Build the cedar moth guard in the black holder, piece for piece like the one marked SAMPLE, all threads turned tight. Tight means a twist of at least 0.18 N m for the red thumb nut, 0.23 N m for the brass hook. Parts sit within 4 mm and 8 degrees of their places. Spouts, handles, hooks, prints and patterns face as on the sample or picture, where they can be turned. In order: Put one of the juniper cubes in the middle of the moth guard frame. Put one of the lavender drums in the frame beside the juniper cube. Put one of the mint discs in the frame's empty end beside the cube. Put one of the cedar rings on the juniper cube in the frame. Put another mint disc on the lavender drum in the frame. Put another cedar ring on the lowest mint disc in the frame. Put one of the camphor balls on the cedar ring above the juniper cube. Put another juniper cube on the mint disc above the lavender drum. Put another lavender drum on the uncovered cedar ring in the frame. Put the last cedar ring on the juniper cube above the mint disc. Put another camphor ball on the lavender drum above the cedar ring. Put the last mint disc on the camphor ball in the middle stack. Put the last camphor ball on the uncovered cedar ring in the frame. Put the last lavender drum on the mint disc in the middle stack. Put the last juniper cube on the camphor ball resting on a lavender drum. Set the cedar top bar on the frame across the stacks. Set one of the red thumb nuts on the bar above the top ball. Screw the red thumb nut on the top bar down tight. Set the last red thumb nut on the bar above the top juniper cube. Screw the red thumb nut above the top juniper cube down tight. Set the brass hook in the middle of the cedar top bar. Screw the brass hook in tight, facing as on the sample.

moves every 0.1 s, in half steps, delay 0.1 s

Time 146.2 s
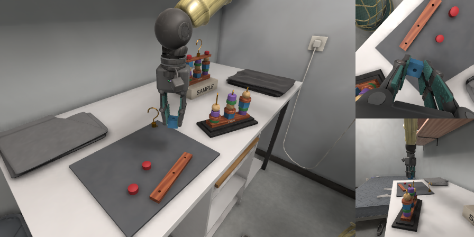C531 R500574371499600500402499521029e588457429

R549476548500538497500
R549476548499538498500e559474526
R549478548500538500500e562476526
R549478548502538499500e561476522
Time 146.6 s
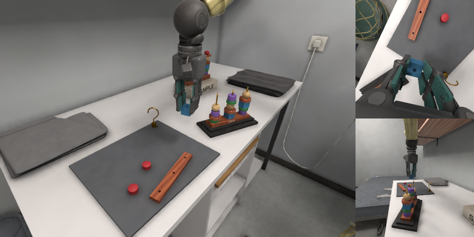C531 R511569382499600499412500548029e602451434

R550476546502536499500e561474519
R549476548502536499500e563474517
R549476548502538499500e561476516
R549478548500538497500
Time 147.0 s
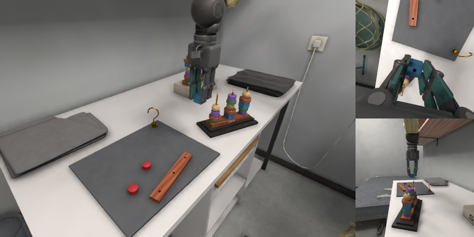C531 R522564392499600500429499570029e615446438

R548478546499538498500
R548480546500538500500
R545486543502532499500e557488511
R540494537502524499500e546498513
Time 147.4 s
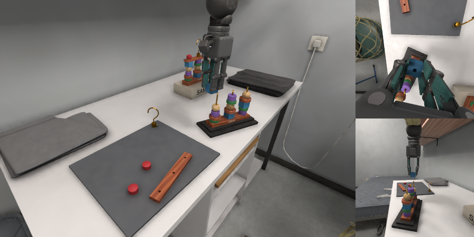C531 R532560403499600500451500587029e629442441

R526508527502514499500
R516516518
R508512506
hold
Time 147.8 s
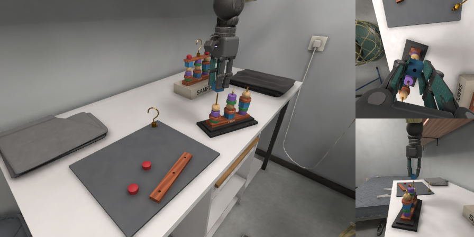C531 R536562407500600500456500590029e633443443

hold
hold
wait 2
R500508500
R500516500
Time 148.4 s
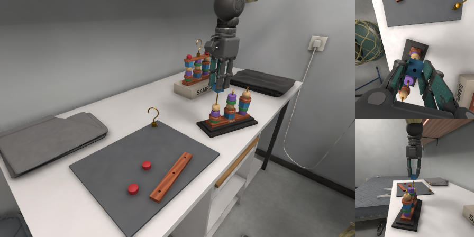C531 R536562407500600500456500590029e633443443

R500522500
R499524498
R500536497
R502546499e480520507
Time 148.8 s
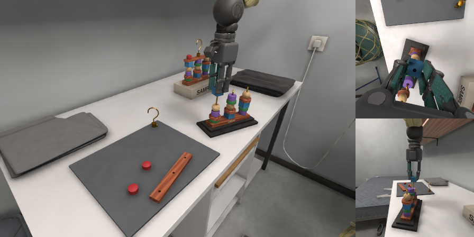C531 R536566407500600500456500590029e631444443

R500544500
R500532500
R500514500500502500500
R500504497
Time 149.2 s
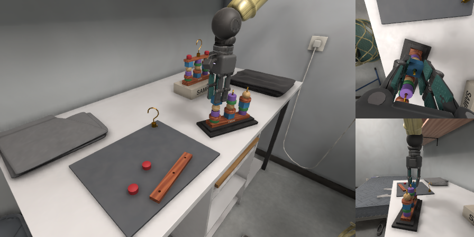C531 R536576407500600500456500590029e626447444

R500500497500500500500
R500500500
R500500500500500500512
hold
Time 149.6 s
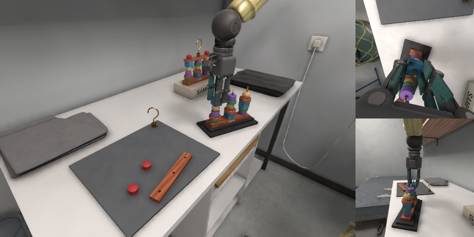C531 R536576407500600500456500590029e626448444

hold
hold
hold
hold
R500482500
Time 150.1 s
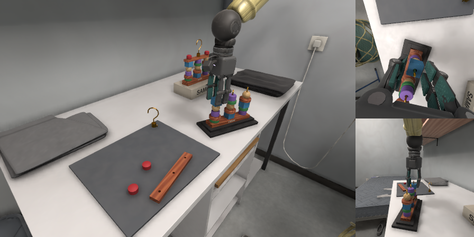C531 R536576407500600500457500590041e626447444

R496464495
R486446478e506480489
R474444454e487478479
R457470429500496500500e450480467
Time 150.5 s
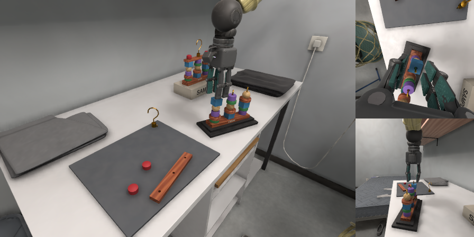C531 R534566402500600500457500590041e627443442

R447502414500492500500e419490459
R444526408500482500500e405504457
R446536409500474500500e404518462
R446540409498468501500
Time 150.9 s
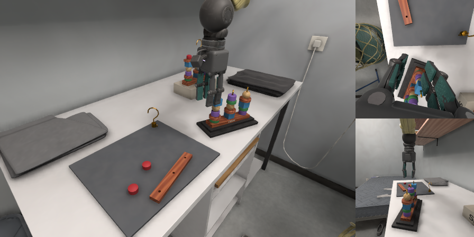C531 R522570383500600501446500584041e608443432

R446540409498464501500
R446540409498462501500e409534459
R446540409498460501500e412542459
R446542412498462501500e417542456
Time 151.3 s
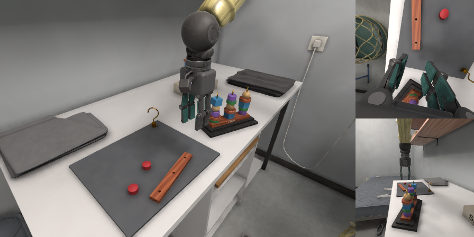C531 R512577366500600500427500569041e592448425

R447544414498466501500e419544451
R451548418498472501500e424544452
R457552429498480501500e431542454
R472548455e451536468
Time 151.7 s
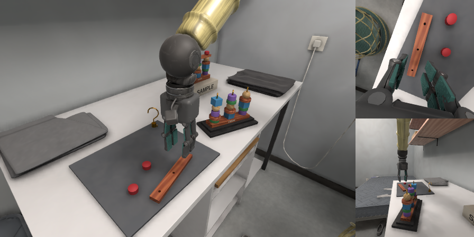C531 R500589347501600500413501549041e571459412

R486538478e472526482
R498520494500500503500
R500506500
hold
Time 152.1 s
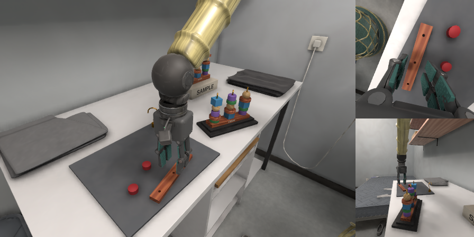C531 R498594344500600500412500548041e567463410

hold
R500510500
R500520500
R500530500
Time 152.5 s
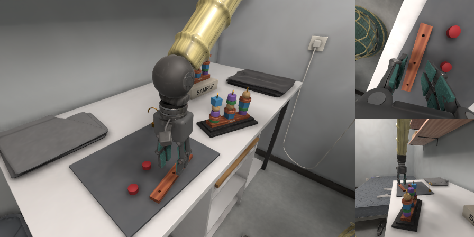C531 R498596344500600500412500548041e566464409

R499536498
R500532497e487522498
R502522499
R501512502
